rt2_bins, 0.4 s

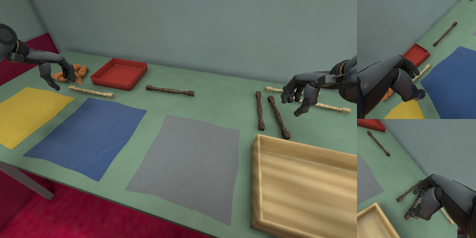R 523 -319 166, 0 0 -100, 99 11 0, 41, tips 17 18 124, 26 75 125, 6 77 124, -15 76 121. L 624 443 157, 2 -2 -100, -92 39 -3, 43, tips 17 -16 124, 26 -75 125, 6 -77 124, -15 -77 121. Base. Head 3 46. Camera 131 4 493, 70 3 -72, 5 -100 0

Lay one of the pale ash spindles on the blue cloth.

0 149 128 122 128 129 177 144 128 120 130 128 132 129 128 129 129 128 128 128 152 131 122 128 126 136 143 128 129 128 128 127 128 128 128 128 128 128 128 128 128 128 128 128
